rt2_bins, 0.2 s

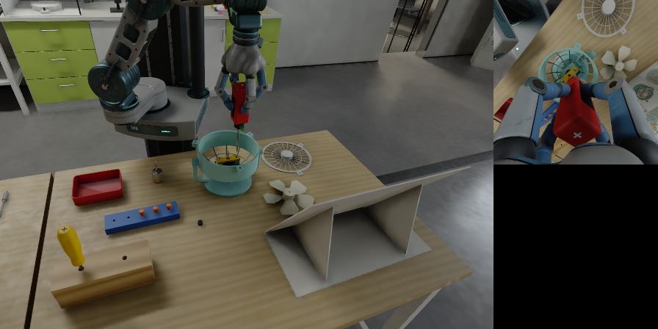R 305 355 279, -1 0 -100, 90 44 -1, 35, tips 0 -25 156, 25 0 157, 0 29 157, -29 0 157. Base. Camera 1036 395 654, -78 -1 -62, -7 99 8

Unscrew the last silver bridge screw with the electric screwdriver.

0 130 129 124 128 128 128 222 128 128 128 128 128 128 128 128 128 128 128 128 128 128 128
